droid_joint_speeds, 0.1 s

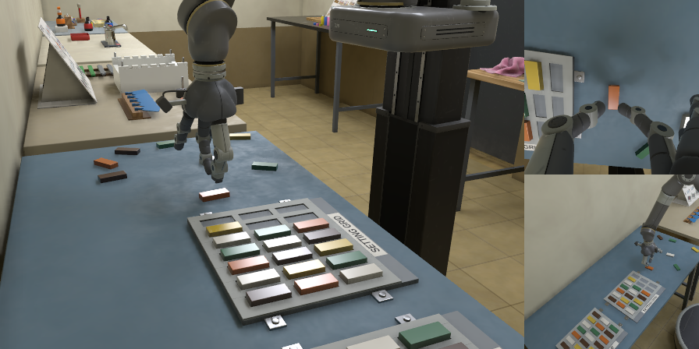R joints -9 46 4 111 -15 27 104, 545 100 68, 0 -1 -100, -4 -100 1, 21, tips 0 -23 176, 30 125 157, 0 21 178, -30 124 157. Torso joints 916. Base. Camera 900 965 419, -44 -82 -37, -88 47 0

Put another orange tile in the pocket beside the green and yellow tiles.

[-0.03, 0.07, -0.06, 0.03, 0.00, -0.13, 0.02, 0.86, 0.000, 0.000, 0.000, 0.000, 0.000, 0.000, 0.000, 0.000, 0.000, 0.000, 0.000, 0.000, 0.000, 0.000, 0.000, 0.00]
